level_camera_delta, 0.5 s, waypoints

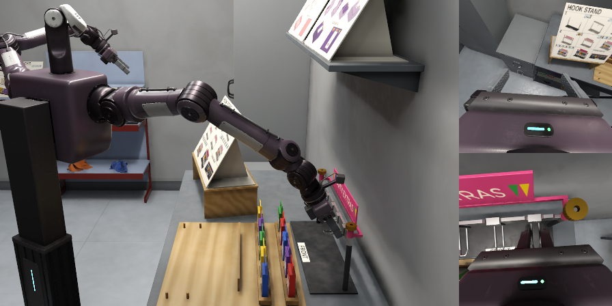R 313 658 1163, 53 85 -4, 0 -5 -100, 18. L -465 317 2030, 68 72 16, 23 0 -97, 110. Base. Camera 827, 0 33 94, 100 0 0

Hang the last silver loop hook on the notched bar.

R501499501500500500515 L500500500500500500500 B500500500
